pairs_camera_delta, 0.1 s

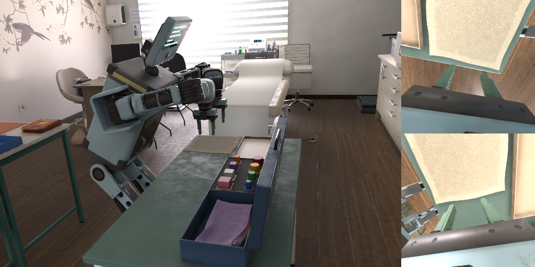R 30 -6 1735, 6 95 31, 95 4 -32, 59. L 93 -75 1928, 6 95 32, -95 -4 32, 59. Base. Camera 654, -7 -95 -32

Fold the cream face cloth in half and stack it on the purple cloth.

R: position x=+0 y=+0 z=+0 | L: position x=+0 y=+0 z=-1 | base forward=+0 left=+11 turn_left=+0.0
